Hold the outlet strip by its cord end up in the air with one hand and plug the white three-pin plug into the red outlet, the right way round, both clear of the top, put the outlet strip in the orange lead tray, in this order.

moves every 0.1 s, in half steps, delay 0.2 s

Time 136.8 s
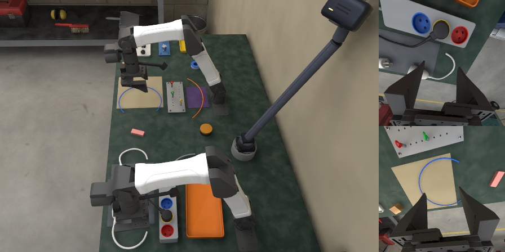C552 R464734487503600500509500400075 L477736339503600501509500400075

hold
R497502488498496502500 L502496504502500502500
R492504469496490504500 L507492512506498502500
R484508443491482509500 L514482521514496505500
R476510417487474515500 L520472533521496507500
R473512400483468517500 L527462544527498510500
R479514395483466515500 L529460546529496510500
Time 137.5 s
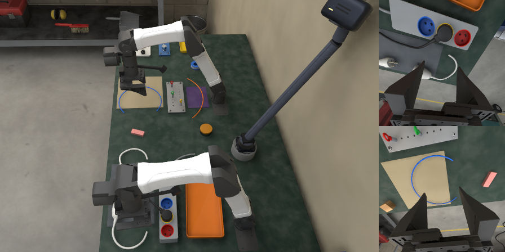C552 R460735477497600494520495402075 L479733343500600509510509401075

R489514395483466515500 L532458550529496510500
R498514392483466515500 L534458554529496510500
R504512391485464515500 L536456552531496510500
R509508395485464515500 L536456554531496510500
R513504401483466515500 L536456556529498508500
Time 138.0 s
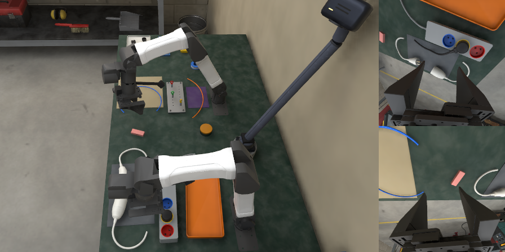C552 R458738451487597478548486413075 L486723355490594533511534407075

R519502406483466513500 L538458551529498508500
R522498408485466513500 L538460551529498508500
R522498408485468513500 L538462551527498508500
R522498410485468513500 L536462550527498510500
R524500416485468513500 L535460548527496510500
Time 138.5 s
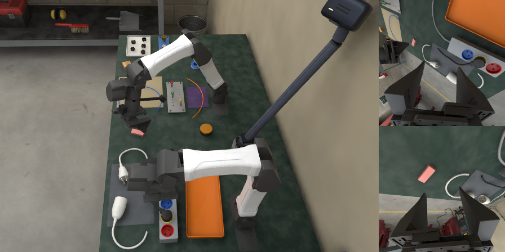C552 R461739427485591461572483432075 L495713368483582554509556417075

R528502416487468513500 L533458546529496508500
R534504415487468511500 L533458546529498508500
R540502415487466511500 L533460544529498508500
R545506421487466513500 L533460542529496508500
R547506421485466513500 L533458540531496508500
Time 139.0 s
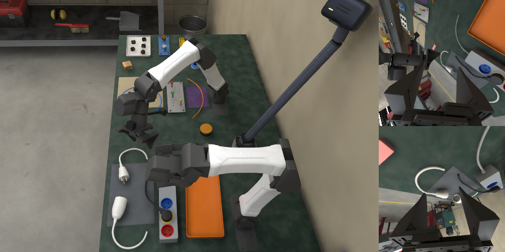C552 R468738406487584446589485456075 L503703379475566571505574433075

R549506420485466511500 L533456538533498510500
R550498418485466513500 L533454536535498510500
R554498416483464513500 L534450534535500510500
R560500420483464513500 L538452527533502510500
R565502425485466513500 L540454521531504508500
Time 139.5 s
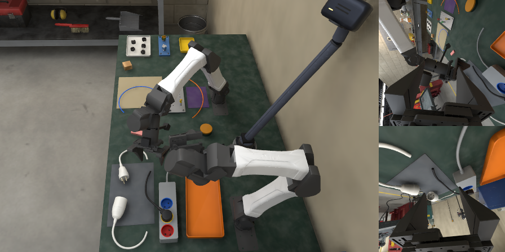C552 R480738386495574433598492484075 L510692388469542585500590456075

R556504440489472511500 L535462514525504506500
R541506457490478507500 L527472508518504505500
R526508476494486502500 L518484505510504503500
R513506491
hold
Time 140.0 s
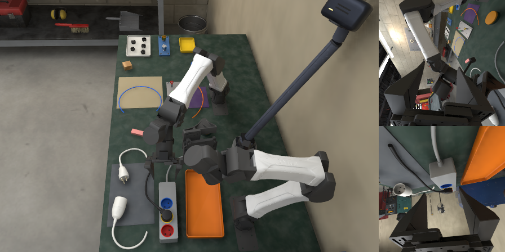C552 R491738373504567426600500506075 L517684391469524592494596473075

hold
R505510490498498500500
R510516477494496500500
R512526465492494501500 L502500500
R511534457492494501500
R509542455494496500500
